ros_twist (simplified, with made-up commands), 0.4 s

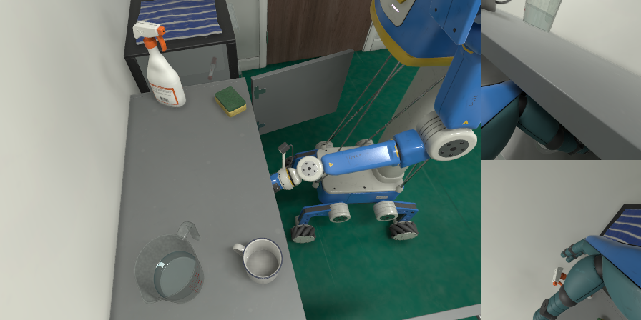R 505 -172 1221, 41 91 -3, 87 -40 -30, 96, tips 15 -12 123, 21 106 124, 4 106 125. L 527 268 705, 78 -46 -44, -49 -87 4, 95, tips 22 2 124, 26 -114 121, 5 -101 126. Base. Camera 474 680 1452, 5 -56 -83, -100 1 -6

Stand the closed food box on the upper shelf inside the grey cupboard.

right_twist: {linear: {x: 0.001, y: 0.000, z: 0.000}, angular: {x: 0.00, y: 0.00, z: 0.00}}
right_gripper: {position: 0.096}
right_thumb: {thumb_x: 0.000, thumb_y: 0.000, thumb_z: 0.000}
right_index: {index_x: 0.000, index_y: 0.000, index_z: 0.000}
right_middle: {middle_x: 0.000, middle_y: 0.000, middle_z: 0.000}
left_twist: {linear: {x: 0.000, y: 0.000, z: 0.000}, angular: {x: 0.00, y: 0.00, z: 0.00}}
left_gripper: {position: 0.096}
left_thumb: {thumb_x: -0.016, thumb_y: 0.052, thumb_z: -0.022}
left_index: {index_x: -0.008, index_y: -0.034, index_z: -0.032}
left_middle: {middle_x: -0.002, middle_y: -0.029, middle_z: -0.015}
cmd_vel: {linear: {x: 0.000, y: 0.000}, angular: {z: 0.000}}
